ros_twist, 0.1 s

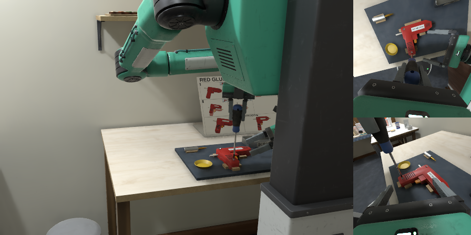R 411 -141 85, 30 83 -47, 94 -34 0, 110. L 395 -66 211, 1 0 -100, -42 -91 0, 33. Base. Camera -686 461 562, 92 -26 -29, -27 -96 1

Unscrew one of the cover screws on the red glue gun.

right_twist: {linear: {x: 0.000, y: 0.000, z: 0.000}, angular: {x: 0.00, y: 0.00, z: 0.00}}
right_gripper: {position: 0.110}
left_twist: {linear: {x: -0.002, y: 0.007, z: 0.009}, angular: {x: 0.06, y: 0.02, z: -2.00}}
left_gripper: {position: 0.000}
cmd_vel: {linear: {x: 0.000, y: 0.000}, angular: {z: 0.00}}
